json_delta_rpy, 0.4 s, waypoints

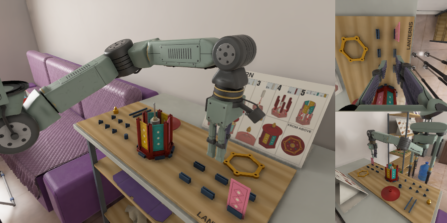R 557 -432 166, -1 1 -100, -100 7 1, 22. Base. Camera 147 -607 480, 69 59 -43, 65 -76 0

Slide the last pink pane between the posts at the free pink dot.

{"arm": {"position": {"x": -26.1, "y": -73.0, "z": -13.0}, "rotation": {"roll": -0.4, "pitch": -0.2, "yaw": 0.1}}}
